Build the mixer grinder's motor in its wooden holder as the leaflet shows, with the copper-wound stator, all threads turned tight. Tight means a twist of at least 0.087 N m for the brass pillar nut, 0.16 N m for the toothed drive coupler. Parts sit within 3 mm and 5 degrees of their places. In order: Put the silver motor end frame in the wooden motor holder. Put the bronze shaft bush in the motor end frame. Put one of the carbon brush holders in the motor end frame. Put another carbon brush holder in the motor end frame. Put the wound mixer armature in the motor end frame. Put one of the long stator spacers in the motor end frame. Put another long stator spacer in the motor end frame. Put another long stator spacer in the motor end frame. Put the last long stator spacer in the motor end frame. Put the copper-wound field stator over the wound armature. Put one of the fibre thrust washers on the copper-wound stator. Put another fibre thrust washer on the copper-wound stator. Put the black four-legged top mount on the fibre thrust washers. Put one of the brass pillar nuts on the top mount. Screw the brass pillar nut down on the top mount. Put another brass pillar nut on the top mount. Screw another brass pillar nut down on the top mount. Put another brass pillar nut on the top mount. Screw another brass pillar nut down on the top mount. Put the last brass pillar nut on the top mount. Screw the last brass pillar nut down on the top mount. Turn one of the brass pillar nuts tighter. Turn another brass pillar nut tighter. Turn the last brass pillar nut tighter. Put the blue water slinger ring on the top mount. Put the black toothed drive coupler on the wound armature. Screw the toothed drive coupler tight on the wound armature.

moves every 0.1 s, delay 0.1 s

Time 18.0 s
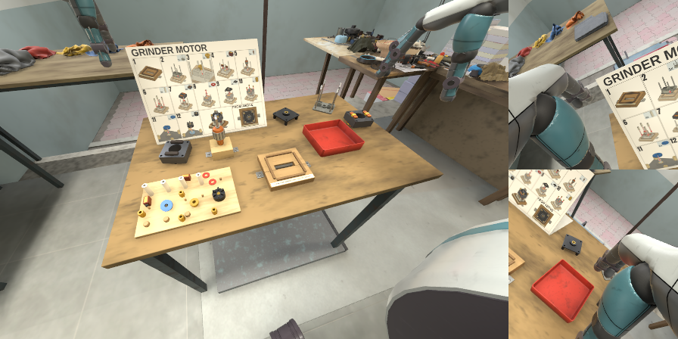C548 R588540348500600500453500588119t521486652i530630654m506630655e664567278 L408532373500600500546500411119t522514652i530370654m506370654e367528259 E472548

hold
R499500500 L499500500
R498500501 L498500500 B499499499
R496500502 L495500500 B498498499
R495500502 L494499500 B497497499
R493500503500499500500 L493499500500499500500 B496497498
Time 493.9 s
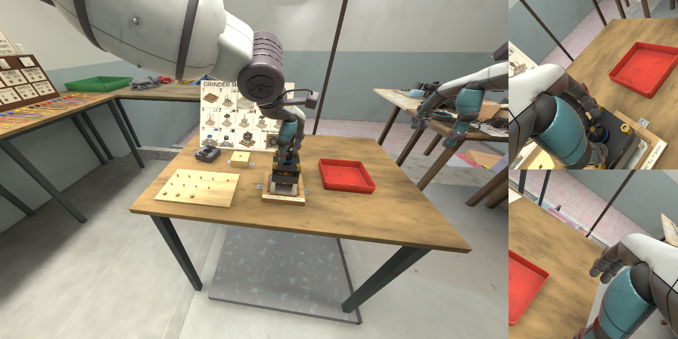C538 R621553355499600499512501599090t522503653i534613655m509613654e666519226 L523569354500600499455499410038t521471653i534412655m509412655e408473302 E504538

L501501501501453501500e534513521
L501501501500450501500i500502500e538523527
L501501500500447502500t500496500i500505500m500504500e541538534
L500501500500444502500t500495500i500506500m500505500
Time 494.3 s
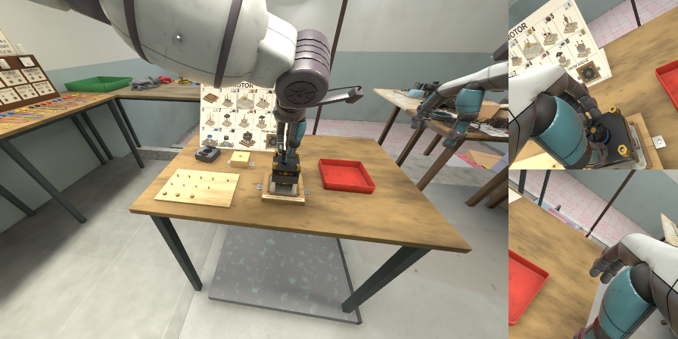C538 R621553355500600499512501599090t522503653i534613655m509613654e666519227 L524569354502600500524499403038t521471653i534413655m509412655e421483313 E504538

L501501499500457502500i500506500m500505500
L503499498500480503500t500501500i500507500m500505500
Li500506500m500505500
Li500501499m500505500
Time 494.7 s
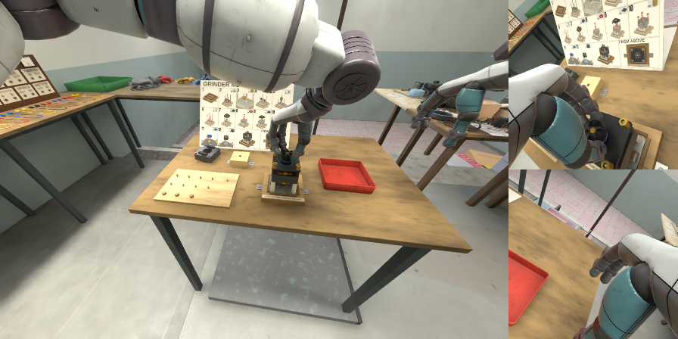C538 R621553354499600499512501599090t522503653i534613655m509613654e666519226 L524569353500600500566500425029t521468653i534420655m509419655e432485316 E504538

Lt500497499i499504498m500501499
Lt501490498i499507498m500503498
L500500499500514500500t501485497i499509498m500505497
L500500499500537500500t501489498i499508498m500504498e458515501
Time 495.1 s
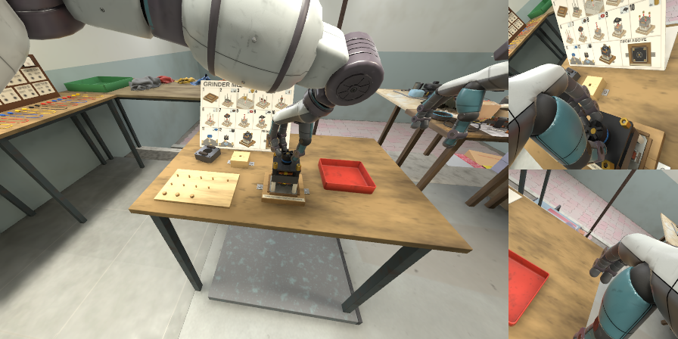C538 R621553354499600499512501599090t522503653i534613655m509613654e666519226 L524569353499600500565500424026t521467653i534421655m509421654e430486315 E504538

L498500499500552499500t501490498m500505498e439530502
L497500499500557499500t501489497i498510497m500506498
L498500499500555499500t501487497e437527492
L499499499500552499500t501486497i498511497m499506498
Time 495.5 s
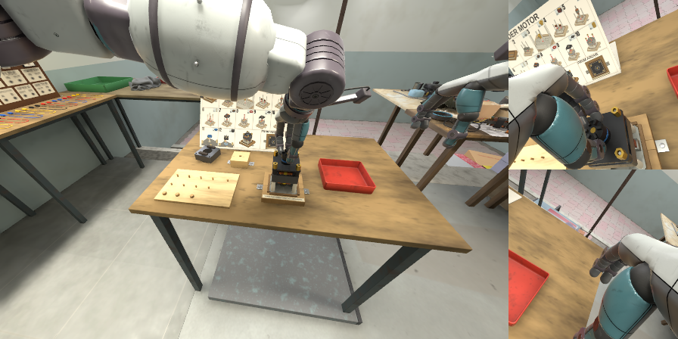C538 R621553354499600499512501599090t522503653i534613655m509613654e667519226 L524569353498600500497500400025t522466653i534421655m509421654e407497315 E504538

L499499498499548498500e453525490
L498499499499543498500
L498500499499539498500
L498500499499537498500e480525498
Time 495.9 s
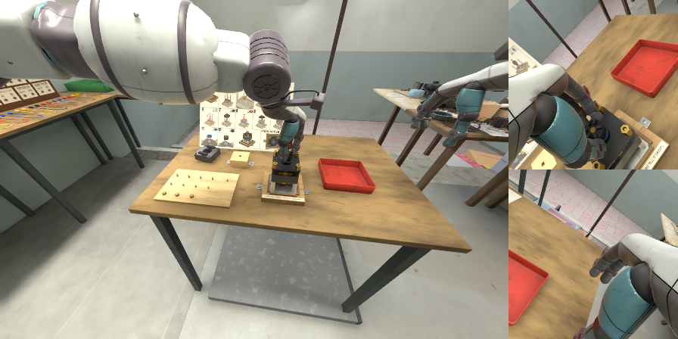C538 R621553354499600499512501599090t522503653i534613655m509613654e666519226 L524569353498600500436499423024t522465653i534420655m508421654e392506312 E504538

L498499499499536498500
L499500500499536499500e493534506
L499500500499536499500e501544511
L499500500499537499500
